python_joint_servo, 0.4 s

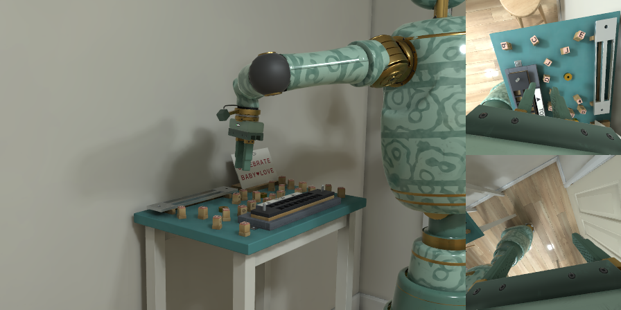R joints 42 88 -10 115 162 -151 90, 339 -457 342, 0 0 -100, 0 -100 0, 110. L joints 56 84 -61 122 108 -102 -31, 361 419 150, 1 9 -100, 98 -19 0, 30. Torso joints 347. Base. Camera -804 1380 438, 77 -61 -17, -62 -78 1
right.servo_j([0.729, 1.533, -0.171, 2.004, 2.825, -2.629, 1.567])
right.gripper.move(0.110)
left.servo_j([0.978, 1.468, -1.067, 2.124, 1.883, -1.789, -0.543])
left.gripper.move(0.030)
torso.move(0.347)
base.move(0.000, 0.000, 0.000)

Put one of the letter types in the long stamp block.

right.servo_j([0.731, 1.532, -0.173, 2.004, 2.826, -2.632, 1.570])
left.servo_j([0.856, 1.605, -1.133, 1.908, 1.860, -1.441, -0.414])
